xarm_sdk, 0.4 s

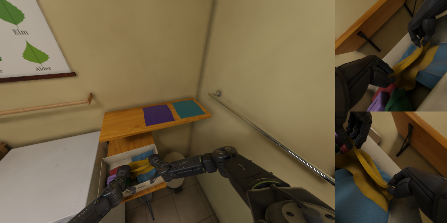R 549 -69 48, 36 10 -93, 90 24 37, 0, tips 12 41 102, 18 47 105, 3 46 105, -10 40 101, -23 44 92. L 527 72 62, 35 -10 -93, -90 24 -36, 0, tips 13 -38 103, 18 -47 106, 3 -43 105, -11 -40 102, -23 -42 92. Base. Head -20 35. Camera 136 -30 751, 76 -28 -58, -34 -94 0
right.set_servo_cartesian([548.6, -68.8, 48.2, 158.1, 0.1, 105.2])
right.set_gripper_position(0)
right.move_thumb(12.2, 40.6, 102.0)
right.move_index(18.0, 47.0, 105.2)
right.move_middle(3.2, 45.8, 104.7)
right.move_ring(-10.5, 40.3, 101.3)
right.move_little(-22.9, 44.0, 91.7)
left.set_servo_cartesian([527.2, 72.0, 61.7, -158.7, -0.3, -105.1])
left.set_gripper_position(0)
left.move_thumb(12.8, -38.2, 102.7)
left.move_index(17.6, -47.1, 106.0)
left.move_middle(3.1, -43.4, 104.8)
left.move_ring(-10.8, -40.1, 101.8)
left.move_little(-23.2, -41.9, 91.9)
base.move(0.0, 0.0, 0.0)
head.move(-20.1, 35.5)

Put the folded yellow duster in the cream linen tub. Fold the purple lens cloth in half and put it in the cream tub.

right.set_servo_cartesian([546.5, -69.3, 44.1, 160.9, 0.0, 105.2])
right.set_gripper_position(141)
right.move_thumb(12.4, 26.2, 105.2)
right.move_index(17.7, 51.9, 105.2)
right.move_middle(3.1, 50.9, 105.6)
right.move_ring(-10.5, 50.4, 102.6)
right.move_little(-23.4, 53.2, 91.7)
left.set_servo_cartesian([525.7, 72.5, 61.2, -161.0, -0.5, -105.0])
left.set_gripper_position(128)
left.move_thumb(12.8, -27.4, 104.4)
left.move_index(17.9, -52.1, 105.5)
left.move_middle(3.1, -51.4, 104.6)
left.move_ring(-10.8, -50.4, 101.8)
left.move_little(-23.0, -51.3, 91.9)
base.move(-0.1, -0.1, 0.0)
